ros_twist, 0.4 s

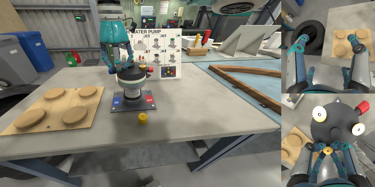R 469 -83 186, 0 0 -100, -98 21 0, 20, tips 0 -17 123, 17 0 122, 0 16 122, -17 0 122. L 451 313 284, 71 5 -71, 37 -88 30, 122, tips 0 68 123, 68 0 123, 0 -67 124, -68 0 123. Base. Head -23 39. Camera 155 -33 318, 72 -30 -63, -38 -92 0

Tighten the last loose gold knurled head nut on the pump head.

right_twist: {linear: {x: 0.000, y: 0.001, z: -0.001}, angular: {x: 0.01, y: 0.00, z: -2.09}}
right_gripper: {position: 0.005}
right_thumb: {thumb_x: 0.000, thumb_y: 0.000, thumb_z: 0.000}
right_index: {index_x: -0.003, index_y: 0.000, index_z: -0.001}
right_middle: {middle_x: 0.000, middle_y: -0.003, middle_z: -0.001}
right_ring: {ring_x: 0.003, ring_y: 0.000, ring_z: -0.001}
left_twist: {linear: {x: 0.000, y: 0.000, z: 0.000}, angular: {x: 0.00, y: 0.00, z: 0.00}}
left_gripper: {position: 0.123}
left_thumb: {thumb_x: 0.000, thumb_y: 0.000, thumb_z: 0.000}
left_index: {index_x: 0.000, index_y: 0.000, index_z: 0.000}
left_middle: {middle_x: 0.000, middle_y: 0.000, middle_z: 0.000}
left_ring: {ring_x: 0.000, ring_y: 0.000, ring_z: 0.000}
cmd_vel: {linear: {x: 0.000, y: 0.000}, angular: {z: 0.000}}
head: {pan: 0.00, tilt: 0.00}
